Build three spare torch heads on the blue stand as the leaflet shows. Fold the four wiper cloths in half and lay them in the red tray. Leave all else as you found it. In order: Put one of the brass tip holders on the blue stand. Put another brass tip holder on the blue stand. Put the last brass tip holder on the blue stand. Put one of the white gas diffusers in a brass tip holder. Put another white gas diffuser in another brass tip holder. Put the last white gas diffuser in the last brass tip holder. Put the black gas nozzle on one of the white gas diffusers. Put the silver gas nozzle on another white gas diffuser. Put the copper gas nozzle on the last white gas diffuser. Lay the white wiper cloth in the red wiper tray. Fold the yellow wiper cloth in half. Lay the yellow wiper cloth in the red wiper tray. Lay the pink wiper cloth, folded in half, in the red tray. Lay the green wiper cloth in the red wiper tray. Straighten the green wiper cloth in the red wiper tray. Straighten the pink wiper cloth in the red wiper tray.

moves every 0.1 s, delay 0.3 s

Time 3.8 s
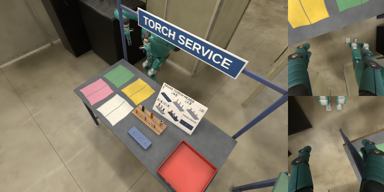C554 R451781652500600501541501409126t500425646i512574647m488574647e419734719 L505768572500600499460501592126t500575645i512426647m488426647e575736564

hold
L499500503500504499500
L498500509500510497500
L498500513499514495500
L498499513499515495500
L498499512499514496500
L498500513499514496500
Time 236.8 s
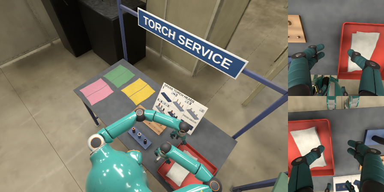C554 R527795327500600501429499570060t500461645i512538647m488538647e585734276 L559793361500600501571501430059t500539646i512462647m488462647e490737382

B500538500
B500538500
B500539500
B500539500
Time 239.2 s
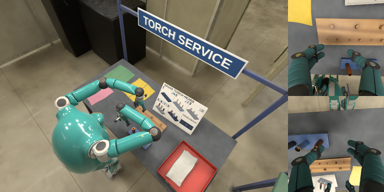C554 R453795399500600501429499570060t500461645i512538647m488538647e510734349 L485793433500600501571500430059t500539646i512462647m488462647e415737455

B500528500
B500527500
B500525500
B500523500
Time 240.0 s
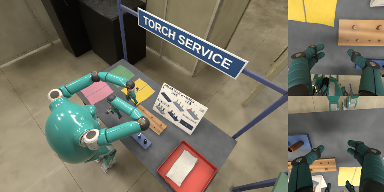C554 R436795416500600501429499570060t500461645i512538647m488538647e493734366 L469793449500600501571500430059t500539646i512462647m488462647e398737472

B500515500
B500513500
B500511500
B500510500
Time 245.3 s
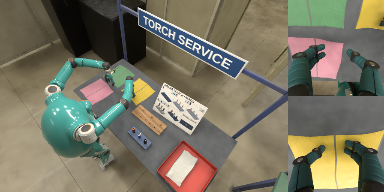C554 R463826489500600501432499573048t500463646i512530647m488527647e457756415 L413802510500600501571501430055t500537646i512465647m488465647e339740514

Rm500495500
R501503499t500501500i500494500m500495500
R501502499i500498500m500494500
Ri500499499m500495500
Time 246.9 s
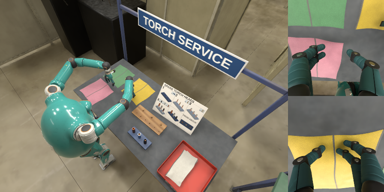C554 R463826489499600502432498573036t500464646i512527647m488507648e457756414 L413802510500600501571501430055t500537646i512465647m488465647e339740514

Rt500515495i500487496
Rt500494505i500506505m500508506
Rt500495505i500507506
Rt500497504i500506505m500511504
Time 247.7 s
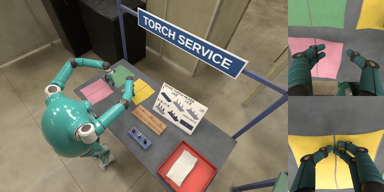C554 R463826489499600501432499573006t500483645i512510646m488502646e456756415 L413802510500600501571501430055t500537646i512465647m488465647e339740514

Rt500506500i500495500
R501498501t500501500i500496500
R502495501i500495500
R503495502499500500500t500506497i500497498m500496498
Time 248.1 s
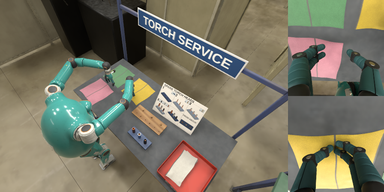C554 R463826489500600501432499573000t500486646i512506647m488500647e456756415 L413802510500600501571501430055t500537646i512465647m488465647e339740514

R504498502t500511496i500495497m500493497
Rt500503498i500504499m500503499
Rt500486501i500515501m500517501
Rt500481502i500529502m500531502
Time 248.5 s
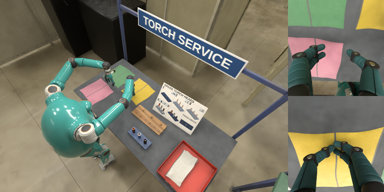C554 R465824489499600500432500573000t500490644i512501645m488499646e455755416 L413802510500600501571501430055t500537646i512465647m488465647e339740514

Rt500478501i500524501m500525501
Ri500519500m500521499
Rt500492500i500510500m500511499
hold
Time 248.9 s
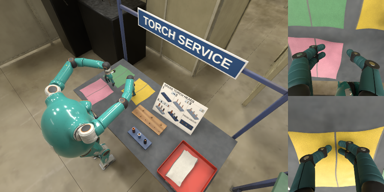C554 R465824490499600500432500573025t500477646i512519647m488518648e455755416 L413802510500600501571501430055t500537646i512465647m488465647e339740514

hold
Rm500501500
hold
R500503500
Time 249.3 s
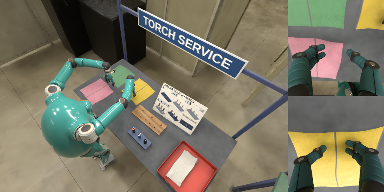C554 R465824489499600500432500573050t500466646i512533647m488533647e455755416 L413802510500600501571501430055t500537646i512465647m488465647e339740514

R500505500
R500506500
R500505500
hold
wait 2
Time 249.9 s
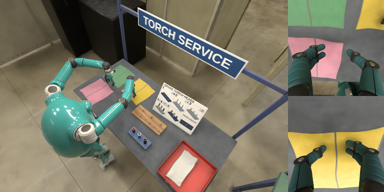C554 R465826490499600500432500573050t500466646i512533647m488533647e454756416 L413802510500600501571501430055t500537646i512465647m488465647e339740514

Rt500503499i500498500m500498500
Rt500509498i500494499m500494499
Rt500515496i500489498m500489498
R500502500t500514497i500488498m500488498
Rt500516495i500485497m500485497
Rt500509498i500489498m500490498
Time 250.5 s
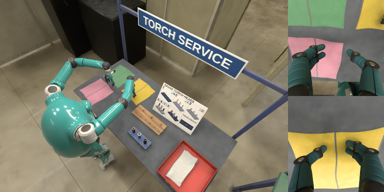C554 R465826490499600500432499573046t500469645i512532646m488532646e454756416 L413802510500600501571501430055t500537646i512465647m488465647e339740514

Rt500489504i500505502m500506502
Rt500488505i500506503m500507503
Ri500508503
Rt500496502m500503502
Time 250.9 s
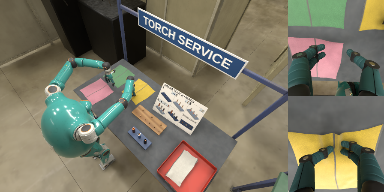C554 R465827490499600500432500573013t500487641i512518644m488517643e454756417 L413802510500600501571501430055t500537646i512465647m488465647e339740514

Rt500496501i500505502m500503501
Rt500496501i500505502
Ri500505502
Rm500504501
hold
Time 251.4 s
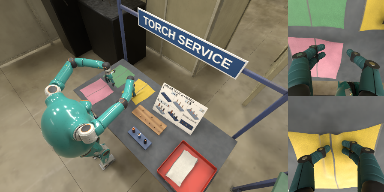C554 R465826490500600500432500573029t500476645i512523646m488522646e454756417 L413802510500600501571501430055t500537646i512465647m488465647e339740514

Rt500496501i500506501
Rm500503501
Rt500494501i500509501m500505501
R500499500501500500500i500509501m500506501
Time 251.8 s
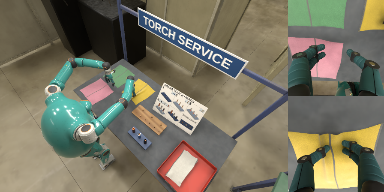C554 R465826490499600500432500573031t500476645i512523646m488524646e454756416 L413802510500600501571501430055t500537646i512465647m488465647e339740514

R500495499501500501500t500493501i500509501
R502491498i500504501m500502501
R502490498t500501500i500497500m500498500
R503493497t500503499i500495499m500497499
R505496495i500495499
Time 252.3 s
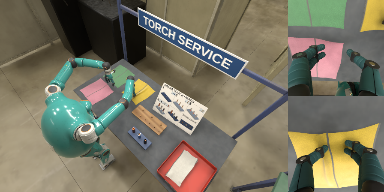C554 R465824489499600501432498573044t500469646i512531648m488529647e456755415 L413802510500600501571501430055t500537646i512465647m488465647e339740514

hold
R501500499t500501500
hold
hold
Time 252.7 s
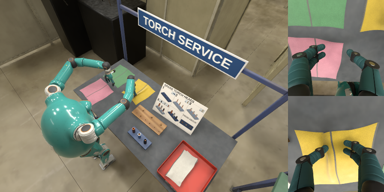C554 R467822488499600501432498573037t500472645i512527647m488526647e458754414 L413802510500600501571501430055t500537646i512465647m488465647e339740514

R501502498500499500500t500501500i500499500m500499500
R503504497500498500500t500506499i500495499m500496499e505499497
R503507498t500503500i500497500m500497500e503500498
R501508499t500505499i500495499m500496499e500503500
R500507500t500500501i500499500m500500501e498504500
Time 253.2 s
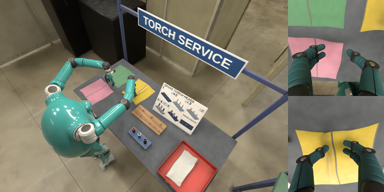C554 R467823487498600501431498572036t500473645i512526647m488526646e459754413 L413802510500600501571501430055t500537646i512465647m488465647e339740514

R500507500e498504500
R500506500e499503500
R500504500t500498500e500502500
Re500502499
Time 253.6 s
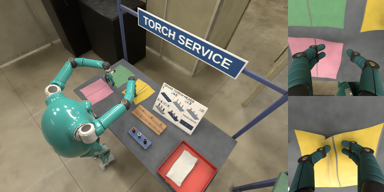C554 R468825487498600501430498572028t500477645i512522646m488523646e459755413 L413802510500600501571501430055t500537646i512465647m488465647e339740514

Ri500501500
hold
Rt500498501
Rt500501501i500498500m500497499
Rt500504499i500496499m500494498
Rt500511497i500491498m500490497
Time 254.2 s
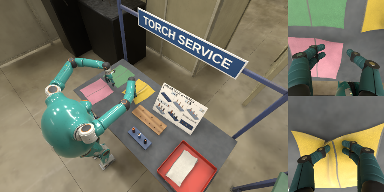C554 R468826487499600501430498572029t500477645i512523646m488524647e459756413 L413802510500600501571501430055t500537646i512465647m488465647e339741515

Rt500515495i500488497m500488497
Rt500500501i500500501m500500501
Rt500497502i500501501m500502501
Rt500503500i500497500m500497500
R500501500t500512496i500491497m500491497
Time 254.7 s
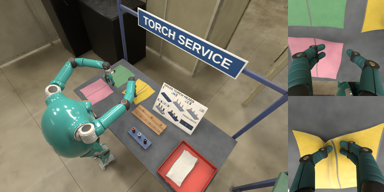C554 R467827487499600501430498572009t500488642i512514644m488513644e459756413 L413802510500600501571501430055t500537646i512465647m488465647e339741515

Rt500512495i500490497m500490497
Rt500508497
Rt500501501i500497500m500498501
Rt500498502i500499501m500502502
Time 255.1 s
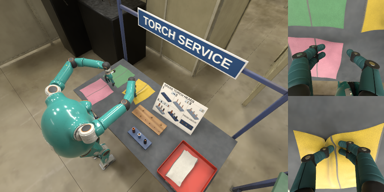C554 R467827487498600501430498572002t500491642i512511644m488510644e459756413 L413802510500600501571501430055t500537646i512465647m488465647e339740515

Rt500497502i500500501m500503502
Rt500496502
Rt500496502i500501501m500502501
Ri500502501m500503501
Rt500497502m500503502
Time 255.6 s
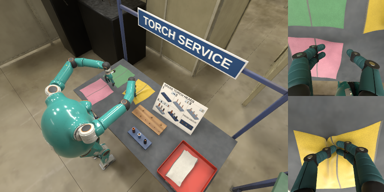C554 R467827487498600501430498572000t500491643i512509645m488508644e459756413 L413802510500600501571501430055t500537646i512465647m488465647e339740515

Ri500503501
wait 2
Ri500501501
Rt500502500i500498500m500499500
Rt500510496i500492497m500493497
Rt500518491i500485494m500486494
Rt500520488i500483492m500484492
Ri500484493
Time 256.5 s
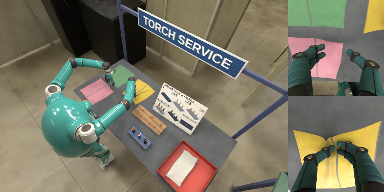C554 R468827487498600501430498572003t500490644i512510646m488509646e459756413 L413802510500600501571501430055t500537646i512465647m488465647e339741515

Rt500517490m500488494
hold
Rm500489495
R500499499
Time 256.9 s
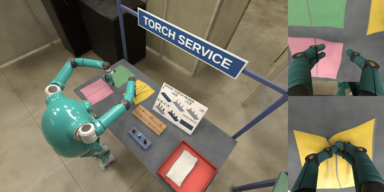C554 R468827487498600501430498572000t500495642i512506644m488503643e459756413 L413802510500600501571501430055t500537646i512465647m488465647e339741515

R499496499
R498493498
R496491497t500517490i500485493
R496492497
R498495498
